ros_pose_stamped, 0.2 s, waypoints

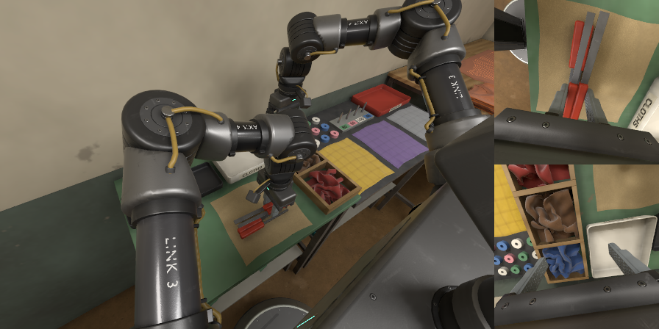R 553 -299 160, 0 0 -100, 0 100 0, 110. L 373 -108 58, 0 0 -100, 99 -14 0, 31. Base. Camera 155 175 615, 52 -43 -74, -60 -80 5
right_pose: {position: {x: 0.5527, y: -0.2994, z: 0.1600}, orientation: {x: 0.000, y: -1.000, z: 0.000, w: 0.000}}
right_gripper: {position: 0.1100}
left_pose: {position: {x: 0.3732, y: -0.1076, z: 0.0580}, orientation: {x: -0.754, y: -0.657, z: -0.001, w: 0.000}}
left_gripper: {position: 0.0307}
base: {forward: 0.0000, left: 0.0000, turn_left: 0.000}

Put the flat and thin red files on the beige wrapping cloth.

right_pose: {position: {x: 0.5531, y: -0.2994, z: 0.1601}, orientation: {x: 0.000, y: -1.000, z: 0.000, w: 0.000}}
left_pose: {position: {x: 0.3675, y: -0.1184, z: 0.0440}, orientation: {x: -0.740, y: -0.673, z: -0.001, w: 0.001}}
left_gripper: {position: 0.0182}
base: {forward: -0.0003, left: 0.0000, turn_left: 0.000}
